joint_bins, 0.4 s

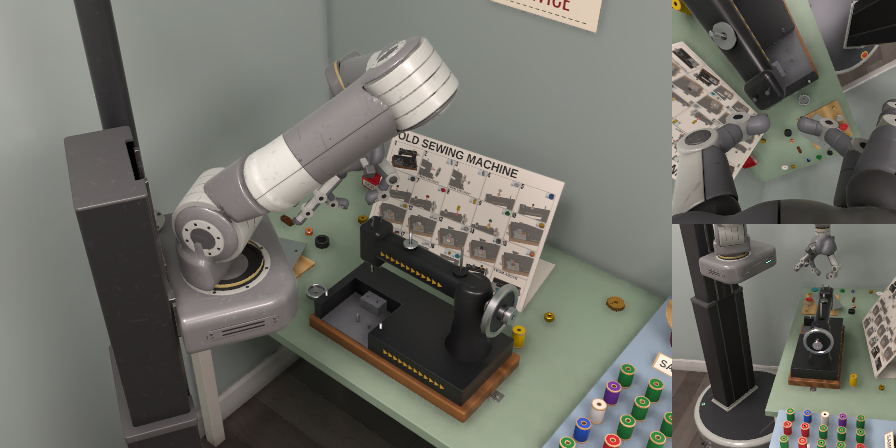R joints 35 49 86 135 -82 71 -104, 365 209 304, 3 -1 -100, -100 9 -3, 33, tips 0 -29 158, 30 124 157, 0 27 160, -30 125 157. Torso joints 862. Base. Camera -83 -1069 1321, 24 75 -62, 95 -32 -2

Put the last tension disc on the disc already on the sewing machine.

66 140 96 136 102 110 212 55 128 128 128 128 128 128 128 128 128 128 128 128 128 128 128 128
